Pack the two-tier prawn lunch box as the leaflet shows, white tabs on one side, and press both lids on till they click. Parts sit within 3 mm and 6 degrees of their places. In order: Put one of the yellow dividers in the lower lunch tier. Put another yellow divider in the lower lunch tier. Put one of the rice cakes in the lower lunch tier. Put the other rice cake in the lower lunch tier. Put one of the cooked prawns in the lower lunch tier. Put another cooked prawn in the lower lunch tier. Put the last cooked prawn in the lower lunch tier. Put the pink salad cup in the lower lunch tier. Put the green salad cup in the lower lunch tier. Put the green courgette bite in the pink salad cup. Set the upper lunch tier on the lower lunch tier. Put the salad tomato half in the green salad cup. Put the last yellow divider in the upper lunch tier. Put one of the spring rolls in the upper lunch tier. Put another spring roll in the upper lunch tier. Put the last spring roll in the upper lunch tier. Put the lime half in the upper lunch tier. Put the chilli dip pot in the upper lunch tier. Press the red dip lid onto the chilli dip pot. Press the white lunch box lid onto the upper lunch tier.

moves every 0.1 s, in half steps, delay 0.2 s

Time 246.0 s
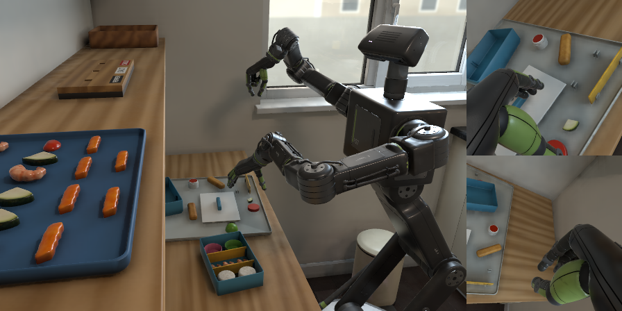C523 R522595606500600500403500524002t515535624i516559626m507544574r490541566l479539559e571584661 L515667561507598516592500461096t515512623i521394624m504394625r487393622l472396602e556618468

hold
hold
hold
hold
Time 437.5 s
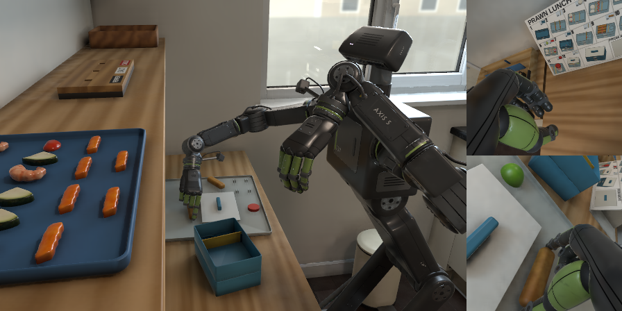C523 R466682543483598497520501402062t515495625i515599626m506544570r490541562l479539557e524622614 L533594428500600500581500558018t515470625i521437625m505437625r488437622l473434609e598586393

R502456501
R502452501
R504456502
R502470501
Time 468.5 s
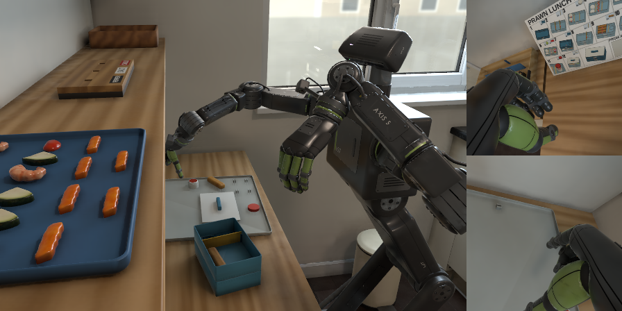C523 R442656565501600500414500550067t515491624i515602625m506544575r490540566l479539559e518596607 L533594428500600500581500558018t515470625i521437625m505437625r488437622l473434609e598586393

hold
hold
hold
B502500504
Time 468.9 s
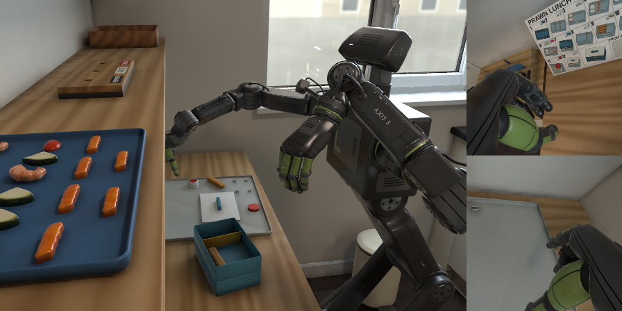C523 R440656569500600499419500559067t515491624i515602625m506544575r490540566l479539559e517597607 L533594428500600500581500558018t515470625i521437625m505437625r488437622l473434609e598586393

B505499518
B510498536
B515498550
B518498559
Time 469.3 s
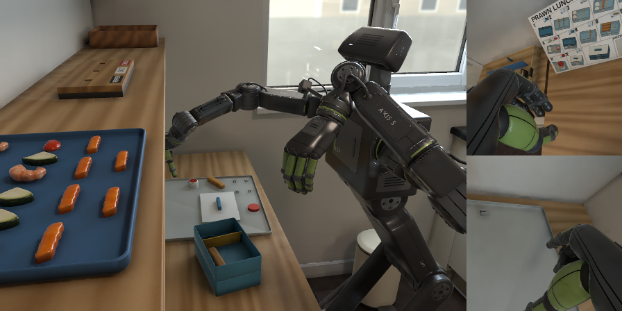C523 R437656563500600499417500556067t515491624i515602625m506544575r490540566l479539559e515597605 L536594425500600500579500561018t515470625i521437625m505437625r488437622l473434609e600586393

B518498561
B516498556
B513498544
R506494505500500500500 B508498528
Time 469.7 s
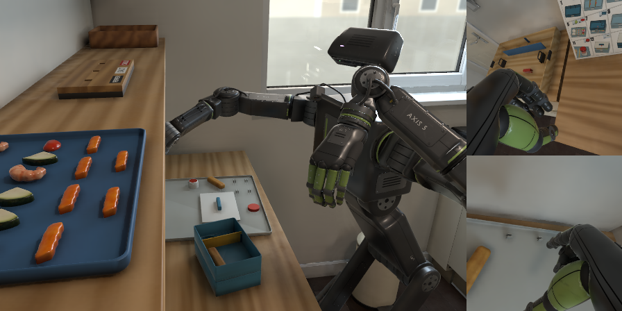C523 R424657527500600500408501538067t515491624i515602625m506544575r490540566l479539559e492597582 L548595411500600500566500575018t515470625i521437625m505437625r488437622l473434609e619586393

hold
R503496506
hold
hold
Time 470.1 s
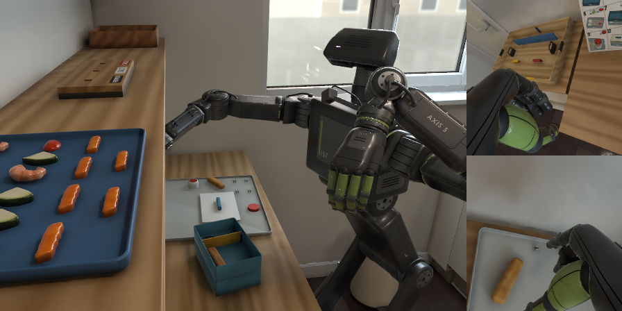C523 R423656518500600500406500534067t515491624i515602625m506544575r490540566l479539559e487597576 L552594409500600500562500578018t515470625i521437625m505437625r488437622l473434609e624586393

hold
hold
hold
hold
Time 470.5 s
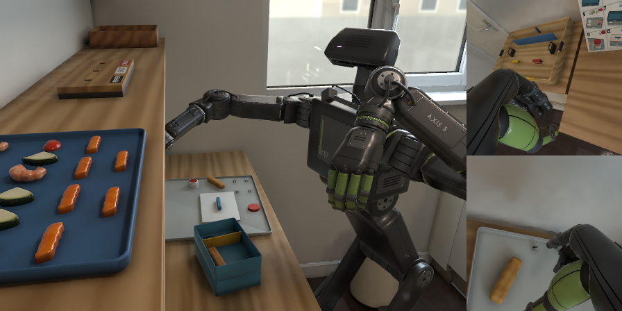C523 R423656518501600500406501534067t515491624i515602625m506544575r490540566l479539559e487597576 L552595408500600500562500578018t515470625i521437625m505437625r488437622l473434609e623586393

hold
hold
R501522501t500497499i500503499
R501548501
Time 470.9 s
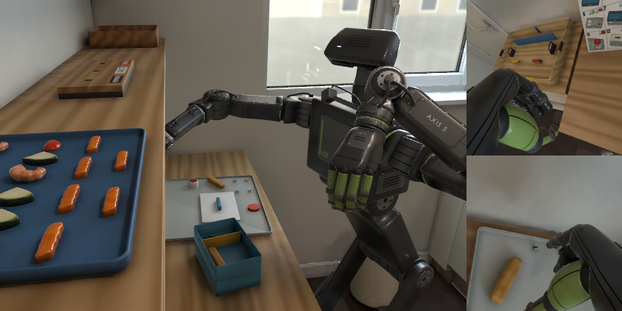C523 R423656518500600500406501534067t515491624i515602625m506544575r490540566l479539559e487597576 L552594409500600500562500578018t515470625i521437625m505437625r488437622l473434609e623586393

R501558501
R501550501
R503530503
hold
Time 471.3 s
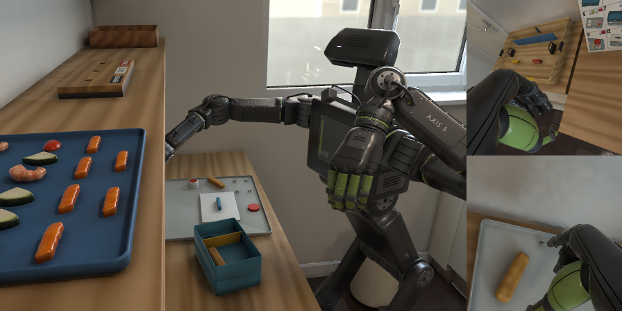C523 R423666518501600500406501534071t515488623i515605624m506544575r490540566l479539559e487601575 L552594408500600500562500578018t515470625i521437625m505437625r488437622l473434609e623586393

hold
hold
hold
hold
